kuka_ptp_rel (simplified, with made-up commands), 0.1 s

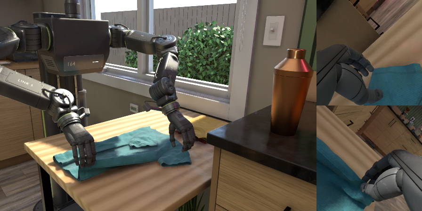R joints 81 59 -115 115 12 -54 97, 524 -242 53, 21 0 -98, 98 -4 21, 0, tips 14 36 103, 18 49 106, 4 47 105, -11 42 103, -23 44 92. L joints 85 13 -114 70 52 -49 79, 643 29 52, 1 0 -100, -100 4 -1, 34, tips 12 -16 104, 17 -62 105, 3 -63 105, -11 -63 102, -23 -65 92. Torso joints 701. Base. Camera 1117 -579 421, -66 70 -28, 72 69 2

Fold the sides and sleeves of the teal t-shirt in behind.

L: PTP_REL {A1 -0.79, A2 -0.42, A3 0.02, A4 -1.15, A5 -0.30, A6 0.55, A7 -0.20}
L: GRIP(33.4)
